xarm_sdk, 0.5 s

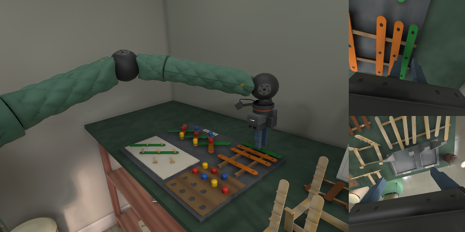R 678 -511 255, 0 0 -100, 0 -100 0, 110. L 920 -21 45, 0 0 -100, 100 6 0, 23. Base. Camera 309 -445 422, 49 80 -34, 83 -54 -9
right.set_servo_cartesian([678.2, -510.5, 255.3, -179.9, 0.0, 0.0])
right.set_gripper_position(850)
left.set_servo_cartesian([919.6, -21.5, 44.7, 179.8, -0.1, 93.4])
left.set_gripper_position(180)
base.move(0.0, 0.0, 0.0)

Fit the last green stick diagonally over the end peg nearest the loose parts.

right.set_servo_cartesian([679.0, -511.0, 254.4, -179.9, 0.1, 0.0])
left.set_servo_cartesian([919.3, -22.8, 30.5, 179.8, -0.1, 93.5])
